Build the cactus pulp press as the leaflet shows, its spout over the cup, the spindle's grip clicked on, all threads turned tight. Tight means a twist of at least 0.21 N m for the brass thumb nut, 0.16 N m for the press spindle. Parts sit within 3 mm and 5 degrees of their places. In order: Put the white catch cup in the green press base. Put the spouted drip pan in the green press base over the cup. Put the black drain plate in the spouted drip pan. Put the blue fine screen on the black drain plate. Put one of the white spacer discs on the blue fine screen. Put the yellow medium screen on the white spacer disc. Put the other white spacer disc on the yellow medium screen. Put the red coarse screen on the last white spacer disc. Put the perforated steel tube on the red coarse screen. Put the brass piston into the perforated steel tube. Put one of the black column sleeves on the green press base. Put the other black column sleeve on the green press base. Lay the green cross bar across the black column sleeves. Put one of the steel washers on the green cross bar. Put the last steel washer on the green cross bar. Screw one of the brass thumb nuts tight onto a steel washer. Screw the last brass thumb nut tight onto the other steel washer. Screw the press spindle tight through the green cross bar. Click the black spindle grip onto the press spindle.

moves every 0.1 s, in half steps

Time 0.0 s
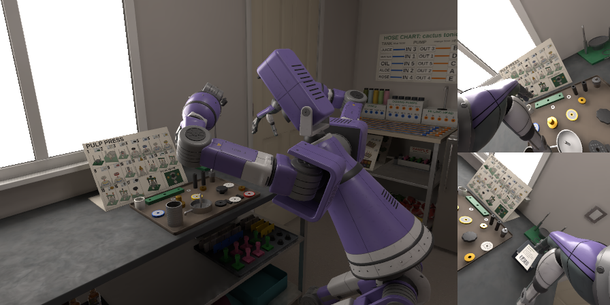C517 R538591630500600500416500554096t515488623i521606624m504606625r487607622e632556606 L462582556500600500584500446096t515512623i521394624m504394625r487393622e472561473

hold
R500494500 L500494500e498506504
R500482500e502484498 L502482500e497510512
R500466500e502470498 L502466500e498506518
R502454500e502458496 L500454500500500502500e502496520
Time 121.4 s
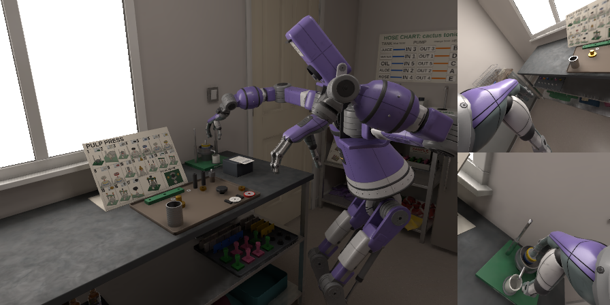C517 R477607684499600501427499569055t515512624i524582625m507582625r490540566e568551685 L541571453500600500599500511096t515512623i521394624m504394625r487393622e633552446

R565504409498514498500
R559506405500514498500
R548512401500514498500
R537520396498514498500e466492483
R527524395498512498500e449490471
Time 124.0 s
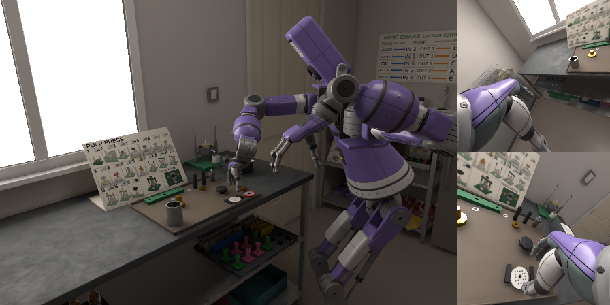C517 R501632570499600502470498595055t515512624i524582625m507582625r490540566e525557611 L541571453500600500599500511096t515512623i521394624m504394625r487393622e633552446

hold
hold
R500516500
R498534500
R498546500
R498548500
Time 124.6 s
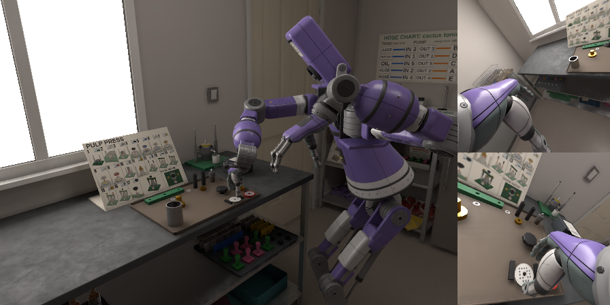C517 R501640570499600502470498595055t515512624i524582625m507582625r490540566e525561610 L541571453500600500599500511096t515512623i521394624m504394625r487393622e633552446

R500542500
R502534500
R500524500
R500516500
R500508500
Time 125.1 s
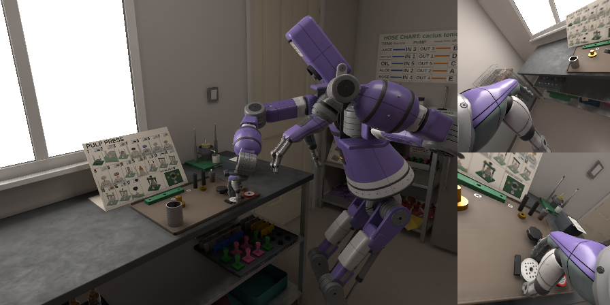C517 R501646570499600501470498595055t515512624i524582625m507582625r490540566e526566609 L541570453500600500599500511096t515512623i521394624m504394625r487393622e633552446

hold
hold
Rt500505500i500495500m500495500
hold
Ri500495500m500495500
Rt500505500i500495500m500495500
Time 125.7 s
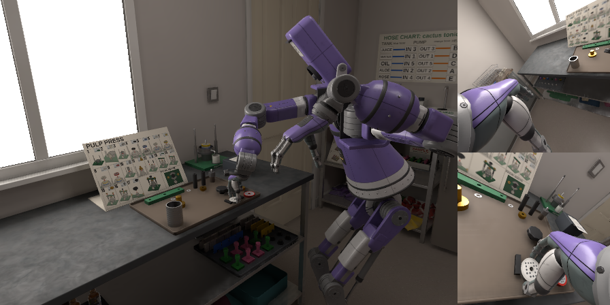C517 R501646570499600501470499595049t515513624i524577625m506577625r490540566e526566609 L541571453500600500599500511096t515512623i521394624m504394625r487393622e633552446

Ri500495500m500495500
Rt501500500i500495500m500495500
Ri500495500m499500500
Ri500495500m500501500
Ri500495500
Rt501505500i499499500m500497500
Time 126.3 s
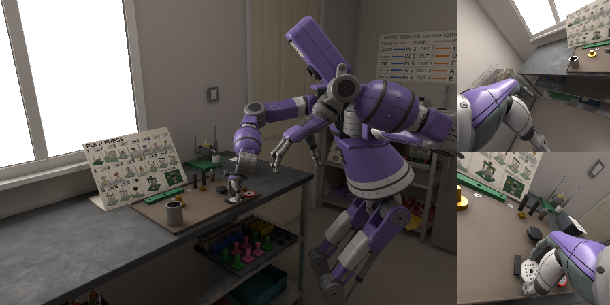C517 R501646570499600501470499595045t515512624i524570626m506574625r490540566e526566609 L541570453500600500599500511096t515512623i521394624m504394625r487393622e633552446

Rt501508500i499499499m500496499r500500497
R500504500
Ri500497499r500500497
Rr500500497
hold
hold
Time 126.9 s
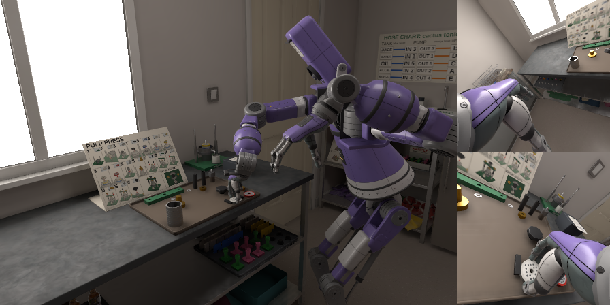C517 R501646570499600501470499595043t515513624i524571625m506573625r490540561e526566609 L541570453500600500599500511096t515512623i521394624m504394625r487393622e633552446

R500488502r500501498
R500470502
R500452500502500500500
R500446500
R500446500
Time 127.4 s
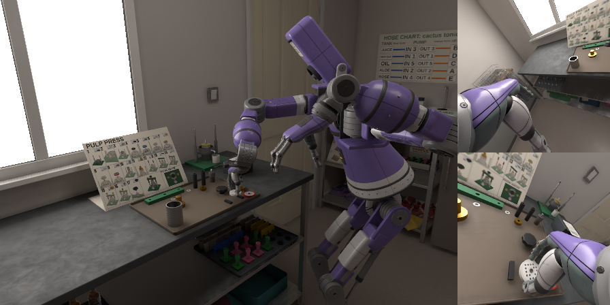C517 R501636570499600502470498595043t515514624i524571625m506573625r490541560e525561611 L541570453500600500599500511096t515512623i521394624m504394625r487393622e633552446

R500452500
R500462500
R500476500
R500490500t499507500r500501499
hold
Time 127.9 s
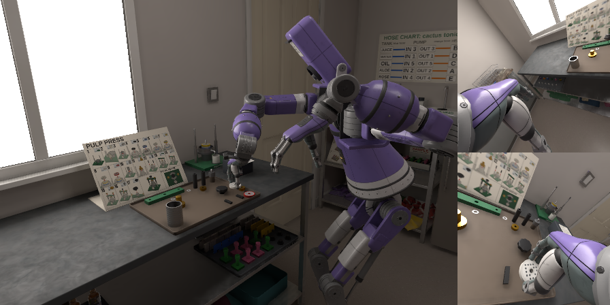C517 R501629570499600502470498595043t515514625i524571625m506573625r490542559e525556612 L541571453500600500599500511096t515512623i521394624m504394625r487393622e633552446

hold
hold
hold
R502496518498498500500
R504492538496496498500
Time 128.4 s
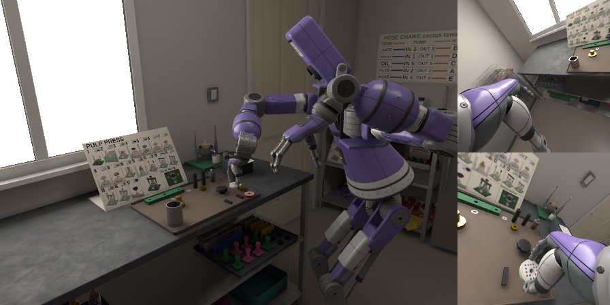C517 R501629572499600501469499595043t514514625i524571625m506573625r490542559e525555613 L541571453500600500599500511096t515512623i521394624m504394625r487393622e633552446

R507488566498492498500t501507499m500497500
R509486586500490498500e508454578
R510482601500488500500e517442591
R511480603500488500500
R507478608500488500500
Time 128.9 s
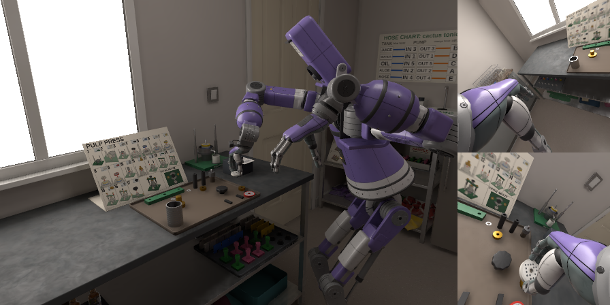C517 R503625596500600500460500592043t514514624i524571625m506573626r490542559e529545635 L541570453500600500599500511096t515512623i521394624m504394625r487393622e633552446

R505482610500488498500
R495480609502488500500
R487480606502486500500
R474480603502486500500
R466480602500488500500
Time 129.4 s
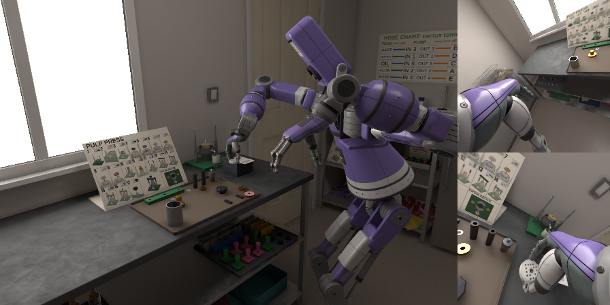C517 R500619624500600500449500586043t514514624i524571625m506573626r490542559e542541662 L541571453500600500599500511096t515512623i521394624m504394625r487393622e633552446

R458478601500488500500
R454478597500486500500e556508559
R451480594500486500500e552516551
R452480595500488500500
R454480595502488502500t502506499e542518536
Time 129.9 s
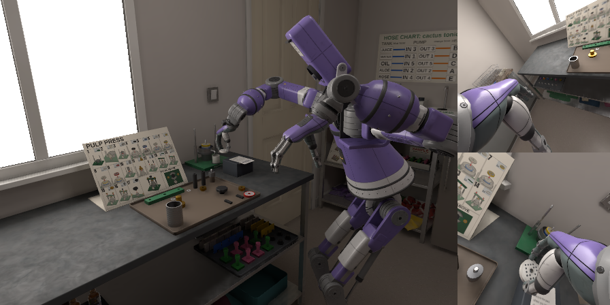C517 R487614651501600500439501579043t514514624i524571625m506573626r490542559e557543677 L541571453500600500599500511096t515512623i521394624m504394625r487393622e633552446

R452478595502486502500e535518529
R452480595500486500500
R451478594500488502500
R452480595500488502500
R451480594500486502500
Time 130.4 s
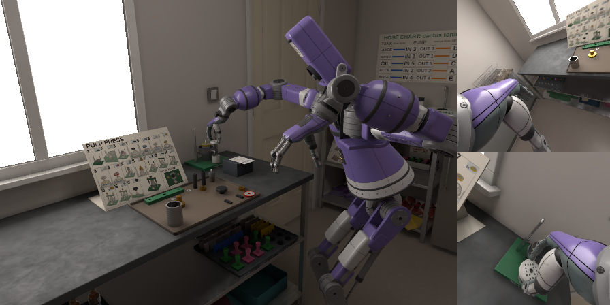C517 R475608676501600500430501571043t516514624i524571625m506573626r490542559e563546682 L541570453500600500599500511096t515512623i521394624m504394625r487393622e633552446

R450478598500486502500
R453480591500486502500
R455482587502488500500
R458486577502490502500t499507500
R468504558500492502500
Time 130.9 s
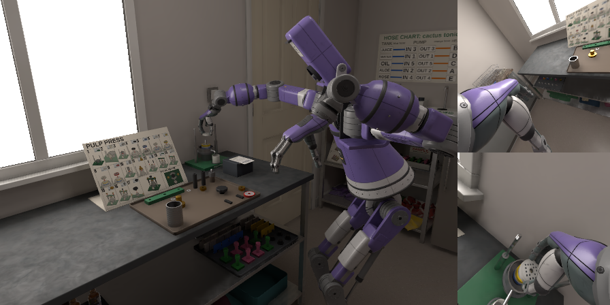C517 R464604698501600500423500563043t515514624i524571625m506573626r490542559e558548679 L541570453500600500599500511096t515512623i521394624m504394625r487393622e633552446

R478522540500494502500
R488526519
R494520505
R498510498500500500500
hold
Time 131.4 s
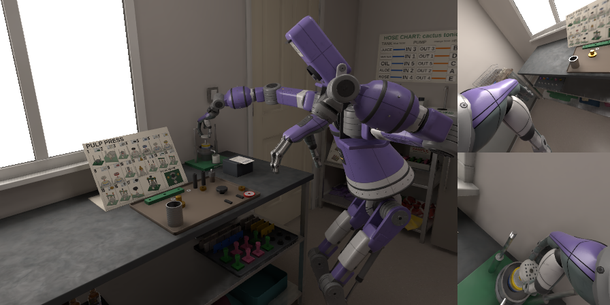C517 R461609703500600500421500561043t514514625i524571625m506573626r490542559e554551676 L541571453500600500599500511096t515512623i521394624m504394625r487393622e633552446

hold
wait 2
R500508500
R500516500
R500520500
R500516500
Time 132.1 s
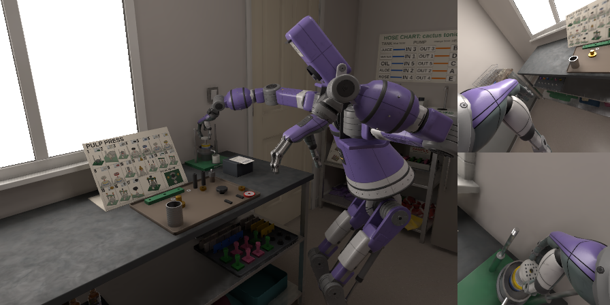C517 R461611703500600500421500561043t514514625i524571625m506573626r490542559e554552676 L541571453500600500599500511096t515512623i521394624m504394625r487393622e633552446

R500514500
R500510500
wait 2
R500500500
hold
R500502500
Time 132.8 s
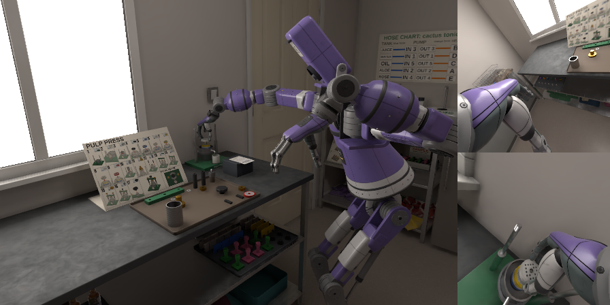C517 R461614703500600500421500561043t514514625i524571625m506573626r490542559e554553676 L541571453500600500599500511096t515512623i521394624m504394625r487393622e633552446

R500516500
R500528498e496506496
R500528498e496506496
R500516500e498504498
R500510500t502507499i499497500e502502498
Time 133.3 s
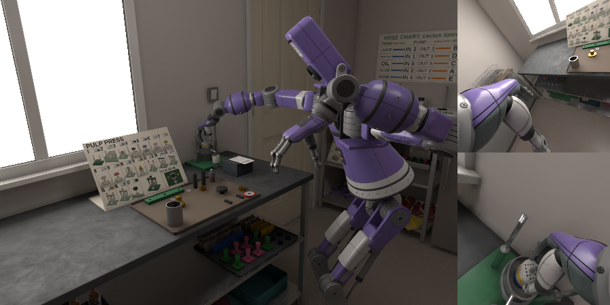C517 R461619703500600500421500561043t514514625i524571625m506573626r490542559e553554675 L541570453500600500599500511096t515512623i521394624m504394625r487393622e633552446

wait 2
Rt500505499i500497499
Rt500502500i500499500m500499500
Rt500499500i500501500m500501500
Rt500499500i500502500m500502500
Rt500498500i500502500m500502500
Rt500497500i500503500m500503500
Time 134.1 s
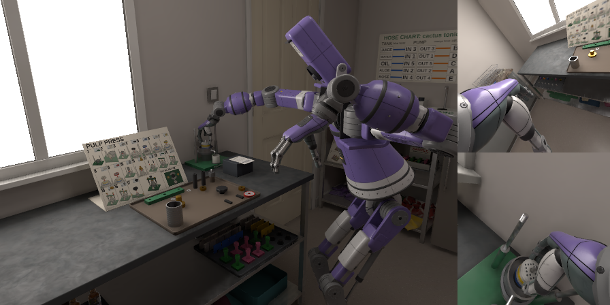C517 R461619703500600500421500561046t515512624i524573625m506575626r490542559e553554675 L541571453500600500599500511096t515512623i521394624m504394625r487393622e633552446

Rt500496500i500506500m500506500r500500501
Rt500498500i500507500m500506500r500499504
Rt500501500r500499505
Rt500503500r500499505
R500496500r500499504
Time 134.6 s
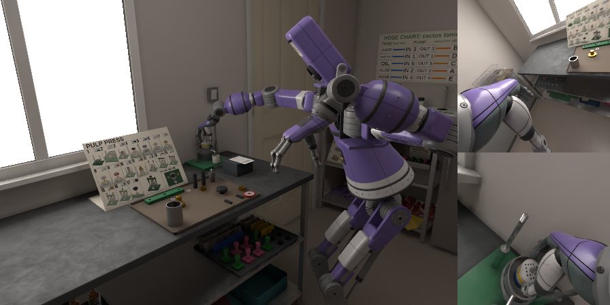C517 R461619703500600500421500561055t515511624i524580625m506581626r490541563e553554675 L541571453500600500599500511096t515512623i521394624m504394625r487393622e633552446

R500478500
R502456498
R507440487
R513438472i500501500
R525448449
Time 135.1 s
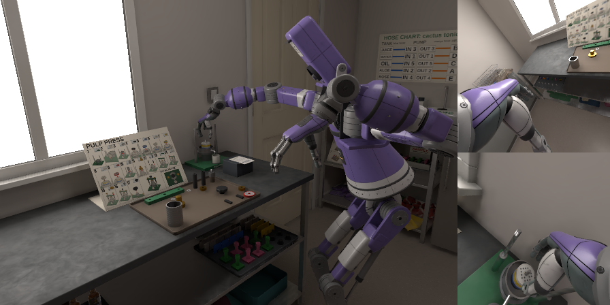C517 R462608700500600500421500561053t515512624i524580625m506581626r490540566e556549677 L541571453500600500599500511096t515512623i521394624m504394625r487393622e633552446

R535462426500502500500
R541468411500504500500
R544468405
R546470403498502498500e523480510
R544470403498504498500
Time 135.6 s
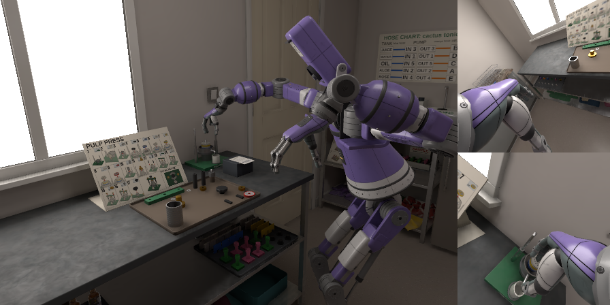C517 R473598677499600501422499563054t515512624i524581625m506581626r490540566e566544683 L541570453500600500599500511096t515512623i521394624m504394625r487393622e633552446

R544468403
R544470403500502498500
R544468403500502498500
R544468405498504498500e486474485
R544470403e482466480
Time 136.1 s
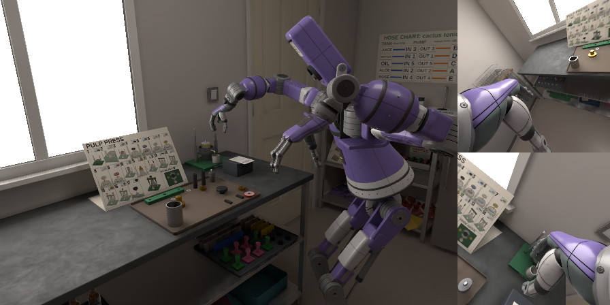C517 R484591655499600501424499565054t515512624i524581625m506581626r490540566e565539681 L541571453500600500599500511096t515512623i521394624m504394625r487393622e633552446

R546468401500502498500
R543470409500502496500
R539472413500504496500
R531478430
R524484443
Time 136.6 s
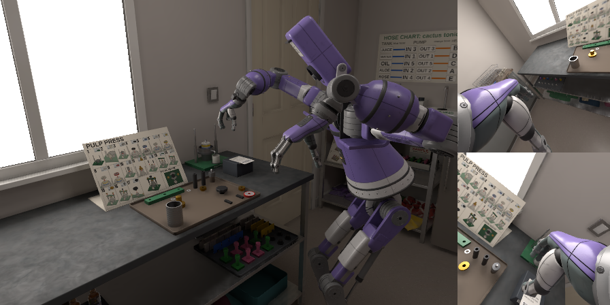C517 R495583631499600501426499567054t515512624i524581625m506581626r490540566e558531674 L541571453500600500599500511096t515512623i521394624m504394625r487393622e633552446

R516490462
R510494479
R505496489
hold
hold
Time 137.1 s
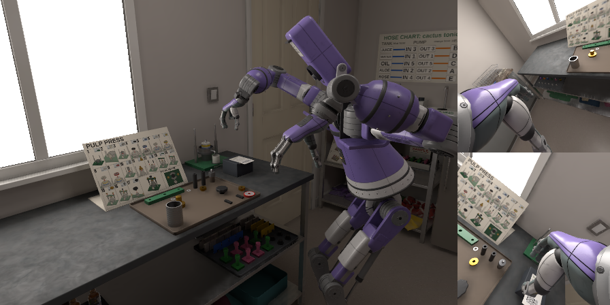C517 R498580624500600500426500567054t515512624i524581625m506581626r490540566e556529671 L541571453500600500599500511096t515512623i521394624m504394625r487393622e633552446

hold
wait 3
R500502498498500500500
R501506492494500501500e502498500
R504512479488500499500e502498502
R507516467479502496500e498502500
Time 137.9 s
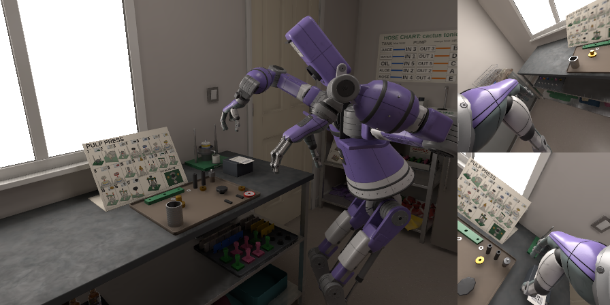C517 R499582620501600494426505567054t515512624i524581625m506581626r490540566e556529671 L541570453500600500599500511096t515512623i521394624m504394625r487393622e633552446

R510522457471502495500e500504502
R513526446465502494500e498510502
R517524436459504490500e498510504
R522522425450508487500e498510504
R527518415444512486500e498512504
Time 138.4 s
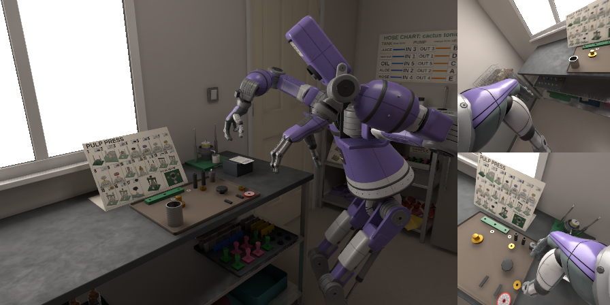C517 R503588605507592463430531564054t515512624i524581625m506581626r490540566e556530672 L541570453500600500599500511096t515512623i521394624m504394625r487393622e633552446

R531512406438516480500e499516506
R534498400431520477500e501514506
R534486400427526471500e501518508
R534472400424532464500e499520506
R526456405421536458500e499520506
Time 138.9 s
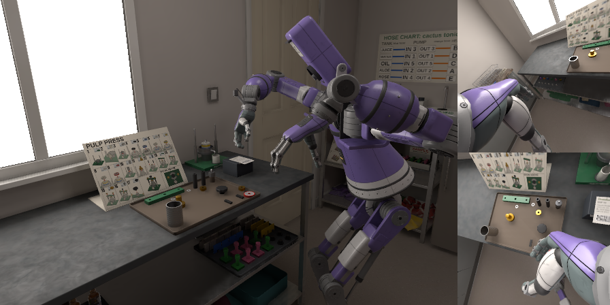C517 R512583574509545411460584538054t515512624i524581625m506581626r490540566e555534673 L541571453500600500599500511096t515512623i521394624m504394625r487393622e633552446

R517442412419542452500e501520510
R508428423416548444500e501522508
R494422440415550436500e501524508
R475418456414554428500e499526508
R458422478416556424500e499526506
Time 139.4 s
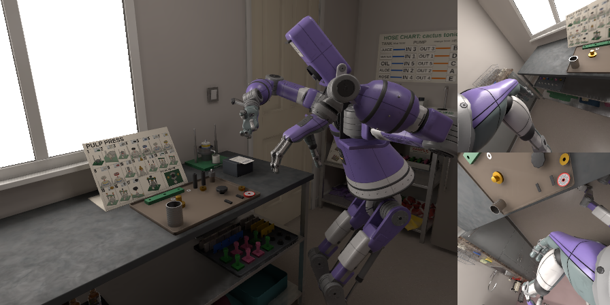C517 R509561557469477408516594471054t515512624i524581625m506581626r490540566e554539674 L541570453500600500599500511096t515512623i521394624m504394625r487393622e633552446

R446434502418558422500
R432448523417560418500
R426468542421560420500
R424490558421562414500
R430504560418562408500e494518499
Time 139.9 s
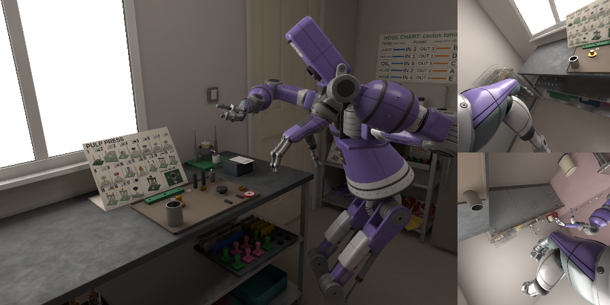C517 R488552569409478466529524407054t515512624i524581625m506581626r490540566e554545675 L541570453500600500599500511096t515512623i521394624m504394625r487393622e633552446

R443516548413558402500e485512491
R463526532414552404500e478502482
R480538522416550406500e473500475
R496548519424550411500e476500478
R510556519431552415500e475506474
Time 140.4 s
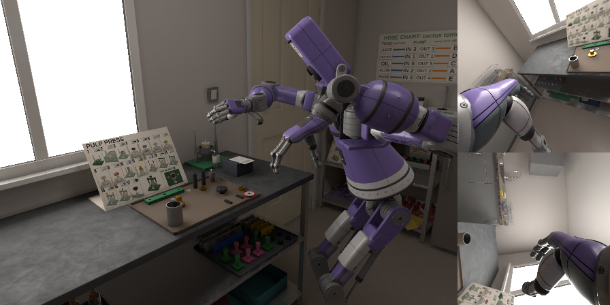C517 R482564578415552503468451419054t515512624i524581625m506581626r490540566e549547671 L541570453500600500599500511096t515512623i521394624m504394625r487393622e632552446

R522558518438554422500e477502476
R534564515448554429500e478502478
R542558514457552436500e480502478
R550552515466550441500e482504478
R552544517474548446500e484500480
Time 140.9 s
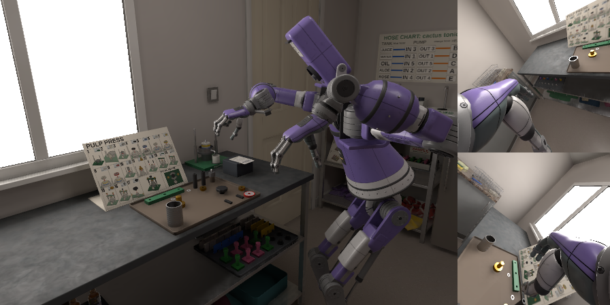C517 R494581583462593502412464470054t515512624i524581625m506581626r490540566e544548666 L541570453500600500599500511096t515512623i521394624m504394625r487393622e633552446

R552540515481544454500e486498483
R550532515486542461500
R548524513493536469500
R542520514497530472500
R535514510498524478500
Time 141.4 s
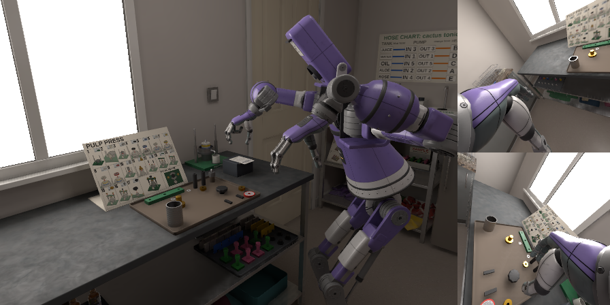C517 R508589587493600500400493505054t515512624i524581625m506581626r490540566e541548662 L541571453500600500599500511096t515512623i521394624m504394625r487393622e633552446

R529510509498520484500
R519506508501514490500
R511502505501508494500
hold
R500500500
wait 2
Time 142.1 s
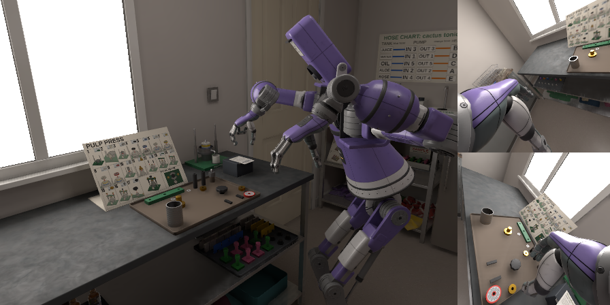C517 R512590588500600500401500514054t515512624i524581625m506581626r490540566e540548660 L541571453500600500599500511096t515512623i521394624m504394625r487393622e633552446

R502516498
R506534495500500498500
R509560493
R511578491
R515594486
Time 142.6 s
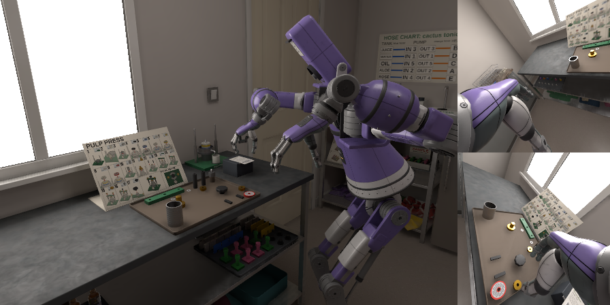C517 R513602587501600500401501514054t515512624i524581625m506581626r490540566e539555659 L541571453500600500599500511096t515512623i521394624m504394625r487393622e633552446

R515600486
R515600486e492554485
R513592489500498502500e494548484
R509576493e499542488
R506558497500500504500e501534492
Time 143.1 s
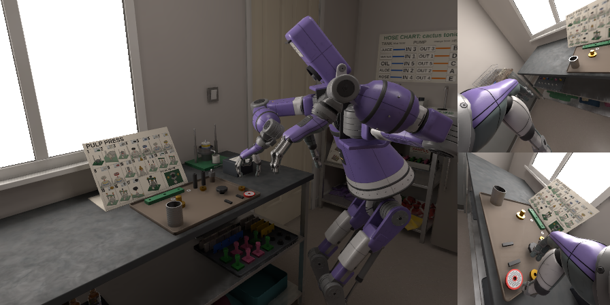C517 R517625584500600500401500513054t515512624i524581625m506581626r490540566e537569655 L541571453500600500599500511096t515512623i521394624m504394625r487393622e633552446

R502538500
R502524500
R500512500
R500504500
hold
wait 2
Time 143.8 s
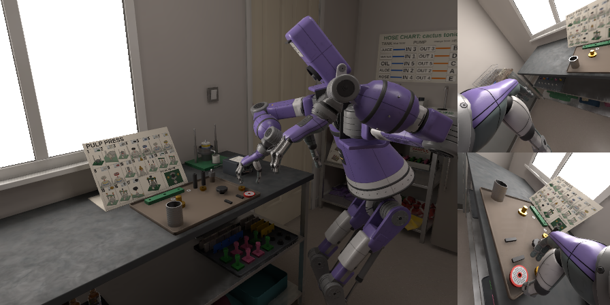C517 R517632583499600500401499513054t515512624i524581625m506581626r490540566e537572655 L541571453500600500599500511096t515512623i521394624m504394625r487393622e633552446

R498516500
R498534498
R498546498
R498548500
R500542500e504518496
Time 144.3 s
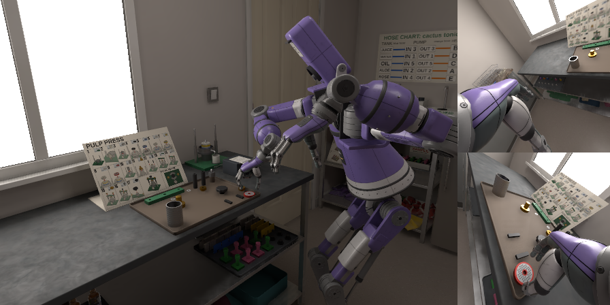C517 R517641583499600500401499513054t515512624i524581625m506581626r490540566e538577654 L541571453500600500599500511096t515512623i521394624m504394625r487393622e633552446

R502534500e501512494
R500524500
R500516500
hold
hold
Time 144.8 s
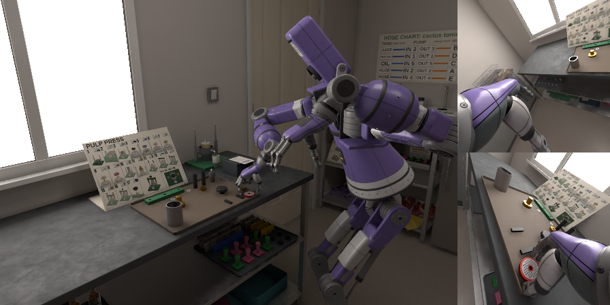C517 R517646583499600500401499513054t515512624i524581625m506581626r490540566e539579653 L541571453500600500599500511096t515512623i521394624m504394625r487393622e633552446

hold
Rt500505501i500495500m500494500
hold
Ri500495500
R498504502500500502500t501505500i500495500m500494500
Ri500495500m500494500
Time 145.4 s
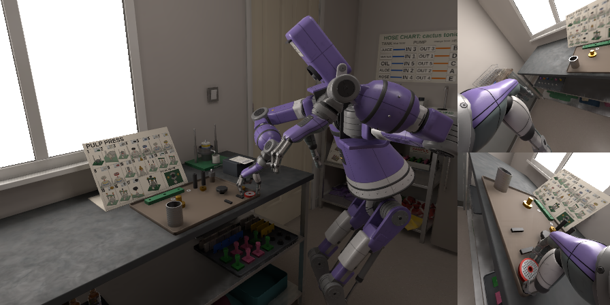C517 R517646583499600500401499513045t515514625i524575626m506573626r490540566e539579653 L541571453500600500599500511096t515512623i521394624m504394625r487393622e633552446

Ri500494500m500494500
Rt500502499i500499499m500499499
R500504500t500507499i499498500m500498499r500500499
Rr500500497
Ri499497500
Rt501508499m500497499r500500497
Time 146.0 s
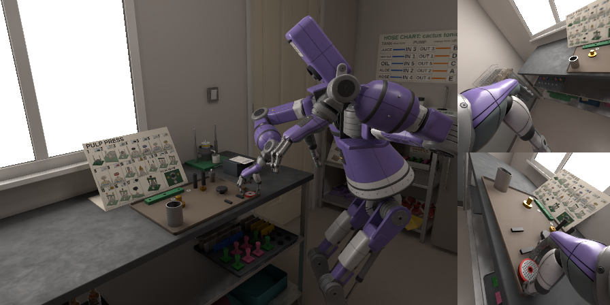C517 R517646583499600500401499513043t515514624i523573626m506572625r490540563e539579653 L541571453500600500599500511096t515512623i521394624m504394625r487393622e633552446

Rr500500497
Ri500497499
R498494500r500501497
R498478500
R500460500
R500448500
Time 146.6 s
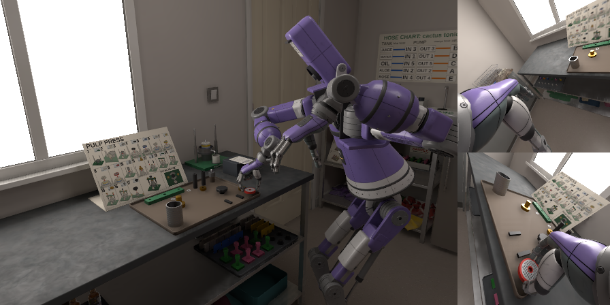C517 R517641583498600500401498513043t515514624i524573625m506572625r490541559e539578654 L541571453500600500599500511096t515512623i521394624m504394625r487393622e633552446

R500446500e492468503
R500446500e492466503
R500456500e496476502
R500470500e498482500
R500484500e498490500
